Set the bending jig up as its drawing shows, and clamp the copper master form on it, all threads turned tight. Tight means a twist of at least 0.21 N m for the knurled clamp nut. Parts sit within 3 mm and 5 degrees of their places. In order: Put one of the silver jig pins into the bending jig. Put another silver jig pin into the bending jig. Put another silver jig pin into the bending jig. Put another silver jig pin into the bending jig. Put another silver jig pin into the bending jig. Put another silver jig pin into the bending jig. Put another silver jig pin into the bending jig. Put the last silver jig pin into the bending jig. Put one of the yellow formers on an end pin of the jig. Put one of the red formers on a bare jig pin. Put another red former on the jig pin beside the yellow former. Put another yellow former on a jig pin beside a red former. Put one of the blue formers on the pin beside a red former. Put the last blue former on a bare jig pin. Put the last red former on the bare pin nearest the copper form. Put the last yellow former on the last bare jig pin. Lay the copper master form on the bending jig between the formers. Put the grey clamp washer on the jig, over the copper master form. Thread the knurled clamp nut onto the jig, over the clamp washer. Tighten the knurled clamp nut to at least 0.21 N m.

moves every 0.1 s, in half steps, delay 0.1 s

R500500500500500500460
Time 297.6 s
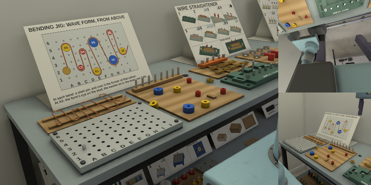C522 R594511481500600501582499558072e592456399

R491504500500500500460
R480510499500500500460
R459522498500500500460
R436534498500500500470
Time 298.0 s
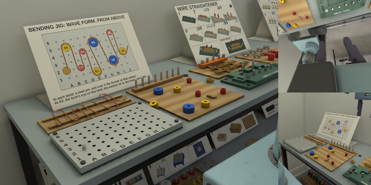C522 R591512481500600501582499558038e592456399

R416544499
R407550500
R403552498500498500500
R404552496
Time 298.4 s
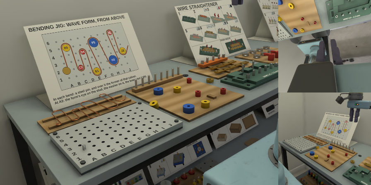C522 R573522481500600501581500558015e589457401

R402552497
R403550498
R403552498
R403552498
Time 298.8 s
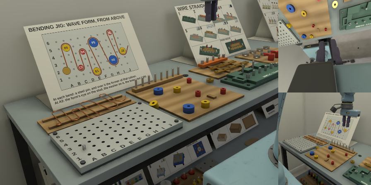C522 R552533480500600500581500559015e585458408

R403550498500498500500
R403550498
R403552498
R403552498
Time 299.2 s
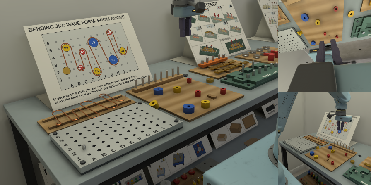C522 R533543480500600500581500559015e578463418

R403552498
R402552500
R403552498500498500500e444542546
R403552498
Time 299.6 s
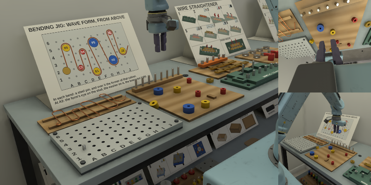C522 R509556479500600500580500559015e566470428

R408550498
R414550499
R440544500
R471536500
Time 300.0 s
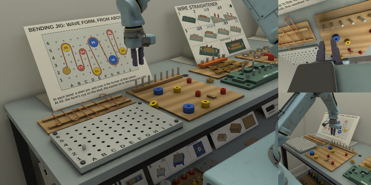C522 R490567478500600500580500560015e552480436

R494522499
R498510499
hold
R500500500
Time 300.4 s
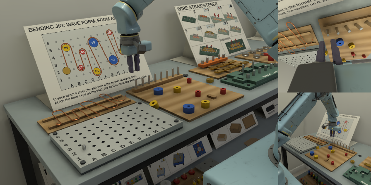C522 R488571478500600500580500560015e549484438

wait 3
R502506501
R502516501
R503530504
R505538504
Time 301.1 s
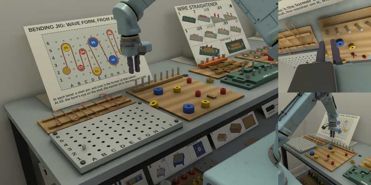C522 R488572479500600500580500560015e549484439

R504540502
R502536501
R504528502
R505520504
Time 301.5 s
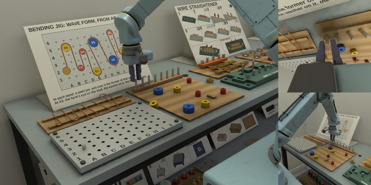C522 R489581479500600500580500560015e547487441

R504510502
R502504501
hold
R500498500500500500485
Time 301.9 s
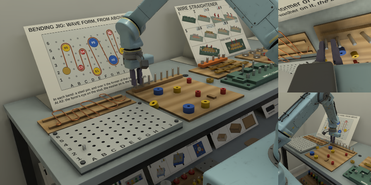C522 R489584480500600500580500560015e547488442

hold
R500500500
hold
hold
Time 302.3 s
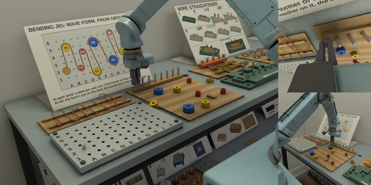C522 R489584480500600500580500560007e547488442

hold
R500490500
R500478500
R500464500
R497454496
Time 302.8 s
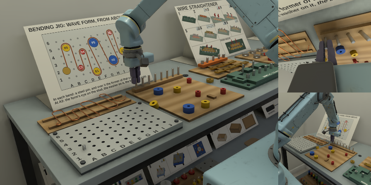C522 R489581480500600500580500560006e547487441

R487446476
R475446450
R466466424
R458490411e484482464
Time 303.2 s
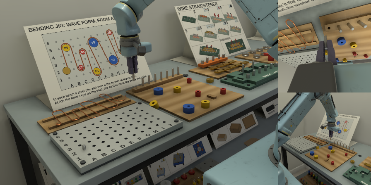C522 R488572476500600500580500560006e548482436

R455500405
R457500406
R457500404
R456500403
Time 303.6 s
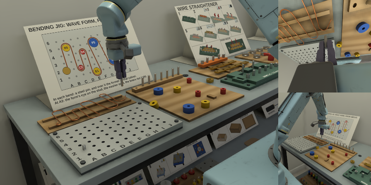C522 R479569457500600500580500560006e544478427

R455500405
R456500403
R457500404
R457500404
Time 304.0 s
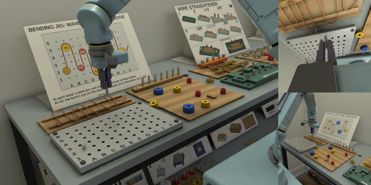C522 R468569433500600500580500560006e537477418

R455500405
R456502408
R460514417e466516470
R469524432e466520479
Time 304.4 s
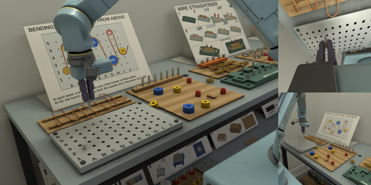C522 R460569415500600500580500560006e530479409

R482528460500500500500e475518488
R494524486e484512497
R500516500e493506501
R500508500e497502501
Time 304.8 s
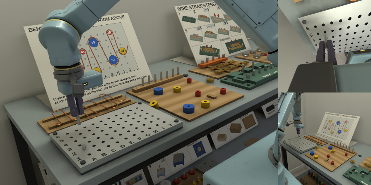C522 R454575403500600500580500560006e524482406

Re499502502
hold
hold
R498506499
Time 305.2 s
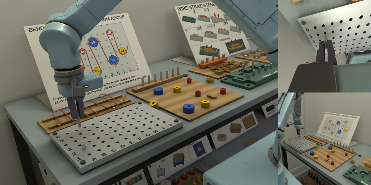C522 R454576402500600500580500560006e524483406

R499514497
R499520497
R502518496
R501516498
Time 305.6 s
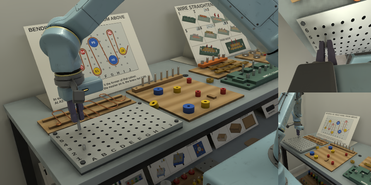C522 R454578402500600500580500560006e523484407

R500514500
R500516500
R500516500
R500516500
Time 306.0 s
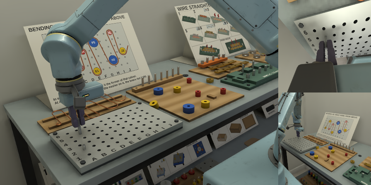C522 R454581402500600500580500560006e522485407

R500512500
R500508500
hold
hold
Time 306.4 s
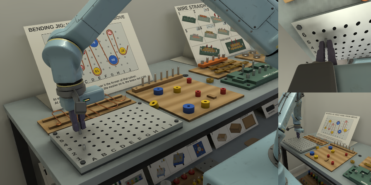C522 R454584402500600500580500560006e521486407

R500504500500500500510
R500504500500500500509
hold
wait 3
R500498500
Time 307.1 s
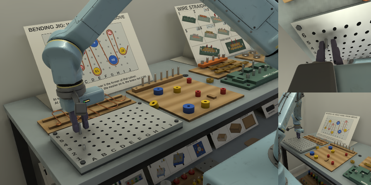C522 R454585402500600500580500560016e520486407

hold
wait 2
R498494499
R498486499
R496474498
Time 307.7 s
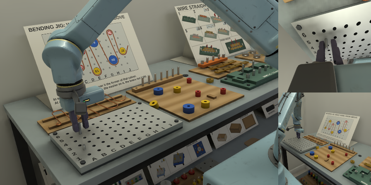C522 R454584402500600500580500560016e521486407

R501464503
R515462529
R530466561
R542478584
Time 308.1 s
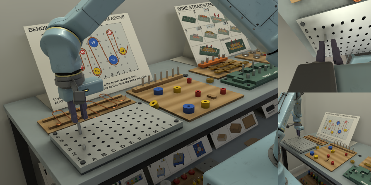C522 R455577404500600500580500560016e524483407

R547490591
R551496598
R549496597
R549496597e540496546
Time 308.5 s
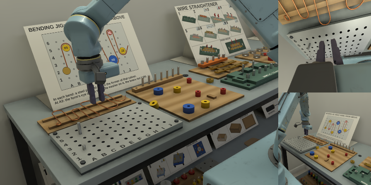C522 R465574424500600500580500560016e533479415

R551496598
R551498598
R549496597
R549496597
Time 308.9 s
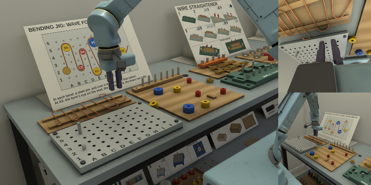C522 R475573445500600500580500560016e541478424

R550496599
R549496597
R549498597
R545500591
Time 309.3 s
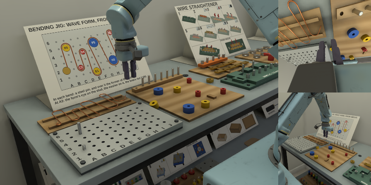C522 R486572467500600500580500560016e548480433

R540504579
R525512550
R511520523
R504516506
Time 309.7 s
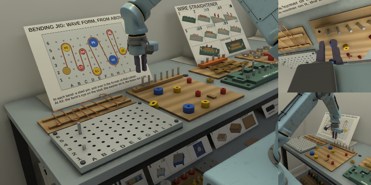C522 R494573482500600500580500560016e552484440

R502506501500500500500
hold
hold
hold
R497510501
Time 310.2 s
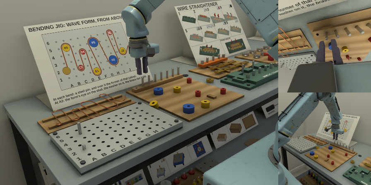C522 R495575484500600500580500560016e552484441

R497522501
R497530501
R500532500e499514515
R504528502
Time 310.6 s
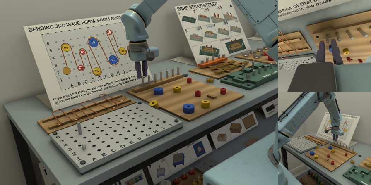C522 R494578484500600500580500560016e551486442

R505520503
R504510502
hold
hold
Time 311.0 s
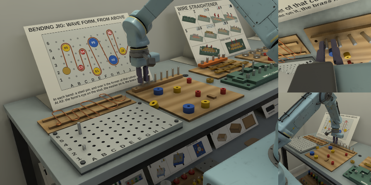C522 R495584484500600500580500560016e551488445

R500498500500500500484
hold
hold
hold
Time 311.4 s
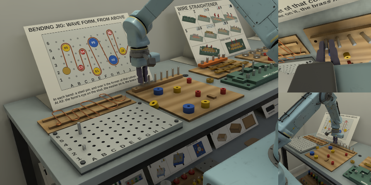C522 R495584484500600500580500560007e551488445

hold
hold
R500490500
R500478500
R498464499
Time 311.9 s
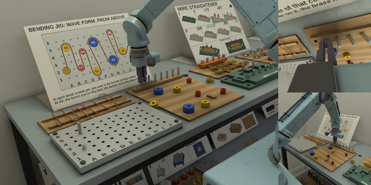C522 R495583484500600500580500560006e551488444

R498456495
R493448472
R486446447
R476466420
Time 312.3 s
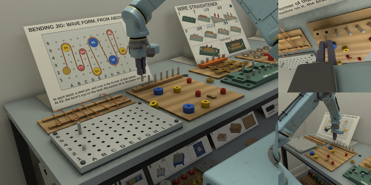C522 R495574482500600500580500560006e553483440

R473488403
R472500396
R472500396
R472498396
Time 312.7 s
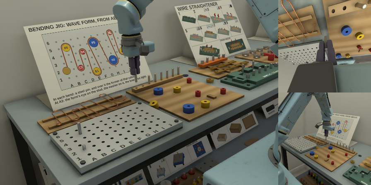C522 R489569462500600500580500560006e551476429

R472500396
R471500395
R472500398
R473500398e482492463
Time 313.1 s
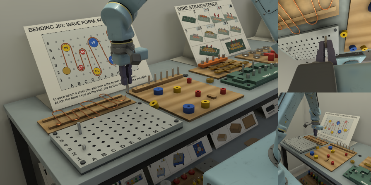C522 R483569439500600500580500560006e547472419

R472500396e482494464
R471500395
R471500395
R472500398500500500500
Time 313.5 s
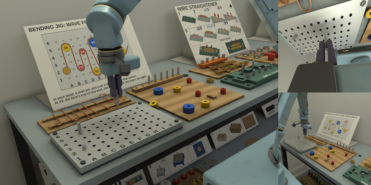C522 R477569417500600500580500560006e543471411

R473504400
R476522415
R484542437
R492542465
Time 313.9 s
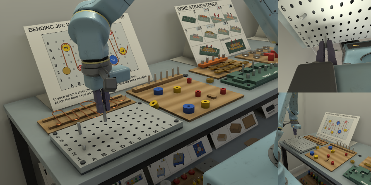C522 R471571395500600500580500560006e537472402

R498532486
R499518497
hold
hold
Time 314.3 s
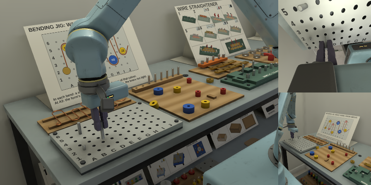C522 R470579391500600500580500560006e532475401

hold
hold
R499504502
R499508502
R499512502
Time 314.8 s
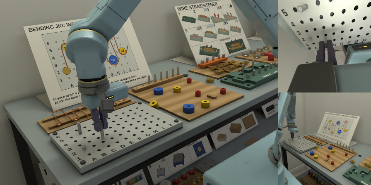C522 R470579391500600500580500560006e531475401

R500512500
R500514500
R500516500
R500518500
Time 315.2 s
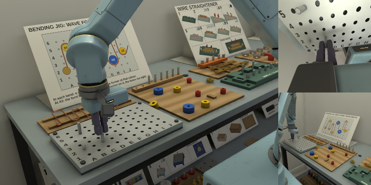C522 R470582391500600500580500560006e530476401

R500514500
hold
R500502500
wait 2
R500500500500500500510
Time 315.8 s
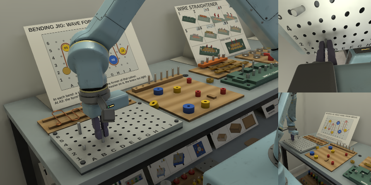C522 R470584391500600500580500560006e528477401

R500500500500500500509
hold
hold
hold
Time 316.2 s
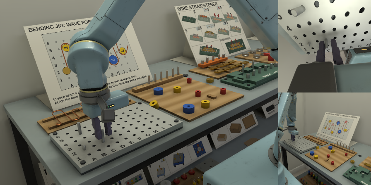C522 R470584391500600500580500560016e528477401

hold
R498494499
R498488499
R498474499
R498464504
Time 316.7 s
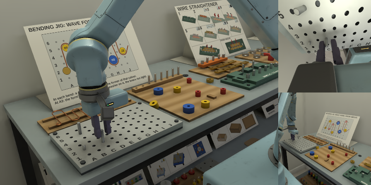C522 R470582391500600500580500560016e529477401

R509462531
R519466562
R527478586
R531490597e536494546
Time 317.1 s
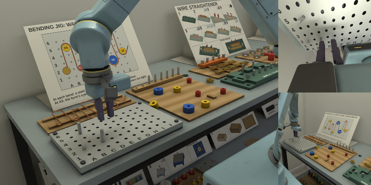C522 R472575400500600500580500560016e535473403

R535496603
R534498605
R533498602
R533498602
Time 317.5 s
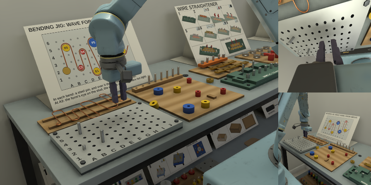C522 R479574422500600500580500560016e542472413

R535498603
R533498602
R531498602
R531496602
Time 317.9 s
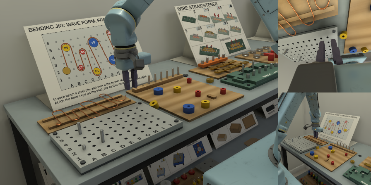C522 R487573445500600500580500560016e548473422

R535496603
R535498603
R532498604e522524551
R531498602
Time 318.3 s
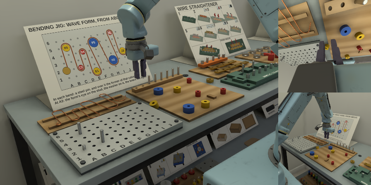C522 R494572467500600500580500560016e553477431

R531500597500500500500
R526504584
R516514554
R507520523
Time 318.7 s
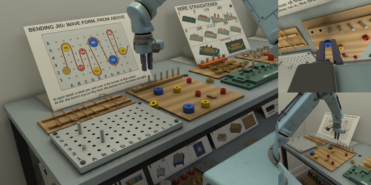C522 R500573487500600500580500560016e556483441

R502514505
R500506500
hold
hold
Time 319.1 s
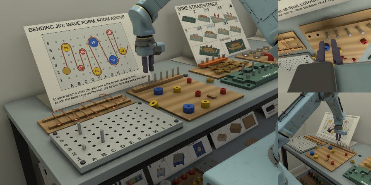C522 R500575488500600500580500560016e556485443

hold
R500510500
R501522498
R501530498
R502532501
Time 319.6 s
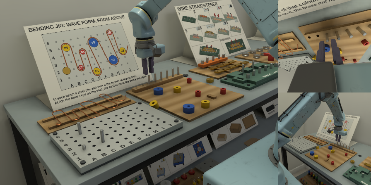C522 R500578488500600500580500560016e555486444

R503528504
R505520503
R504508502
hold
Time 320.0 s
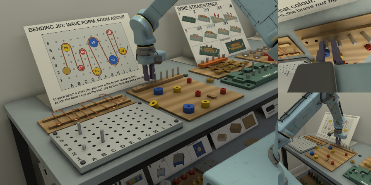C522 R501583489500600500580500560016e555488446

hold
R500500500500500500484
hold
hold
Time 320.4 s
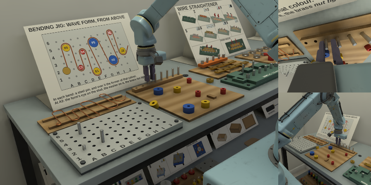C522 R501584489500600500580500560015e555488446

hold
hold
hold
R500490500
R500476500
